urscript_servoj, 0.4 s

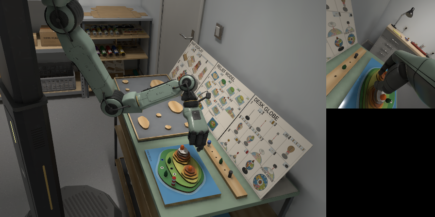R joints 41 21 98 -38 -101 56, 423 -455 137, -3 -4 -100, -36 -93 5, 11, tips 20 35 149, 21 78 150, 8 52 89, -14 49 79. Torso joints 680. Base. Camera -315 -1066 904, 55 64 -54, 79 -61 8
servoj([0.7122, 0.3621, 1.7157, -0.6642, -1.7630, 0.9845])
rq_move(230)
set_thumb([0.020, 0.035, 0.149])
set_index([0.021, 0.078, 0.150])
set_middle([0.008, 0.052, 0.089])
set_ring([-0.014, 0.049, 0.079])
set_torso([0.680])
set_base([0.000, 0.000, 0.0000])

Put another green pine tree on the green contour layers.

servoj([0.6808, 0.5313, 1.3358, -0.6569, -1.6058, 1.1415])
set_thumb([0.020, 0.034, 0.149])
set_middle([0.007, 0.052, 0.089])
set_ring([-0.014, 0.049, 0.080])
set_base([0.000, 0.000, -0.0002])
